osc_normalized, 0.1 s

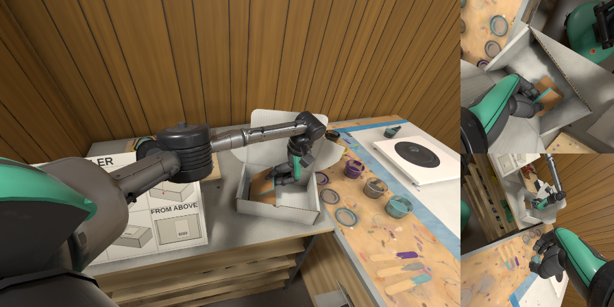R 384 -318 293, 24 -8 -97, 35 94 1, 25, tips 15 27 124, 21 67 125, 4 66 125, -13 67 122, -27 69 109. L 529 143 94, -22 71 -66, -19 64 75, 3, tips 15 -39 125, 20 -57 125, 4 -56 125, -12 -54 122, -27 -52 109. Base. Head 29 40. Camera 93 41 602, 64 37 -67, 48 -88 -2

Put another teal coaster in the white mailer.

[0.000, 0.000, 0.000, 0.000, 0.000, 0.000, 0.48, 0.000, 0.000, 0.000, 0.000, 0.000, 0.000, 0.000, 0.000, 0.000, 0.000, 0.000, 0.000, 0.000, 0.000, 0.000, -0.003, 0.000, -0.035, 0.000, 0.000, 0.000, 1.00, 0.000, 0.015, 0.009, -0.002, -0.007, 0.003, -0.003, -0.008, 0.005, 0.000, 0.000, 0.000, 0.000, 0.000, 0.000, 0.000, 0.000, 0.000, 0.000, 0.000]
